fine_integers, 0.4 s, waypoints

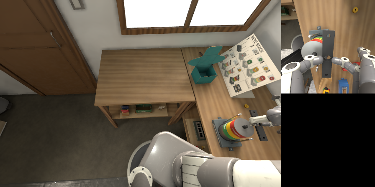R 462 -266 222, 0 -1 -100, 44 -90 1, 24, tips 0 -26 159, 30 98 175, 0 20 160, -30 95 176. Base. Camera -4 190 874, 41 24 -88, 51 -86 0
46225,-26611,22160,30516,7060,-88,2360,0,-2644,15867,3034,9795,17547,0,2046,16041,-3034,9541,17617,0,0,0

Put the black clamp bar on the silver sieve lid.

42117,-20667,22432,30143,8695,-99,890,0,-1645,15367,3034,9786,17554,0,545,15245,-3034,9532,17625,-7,0,1
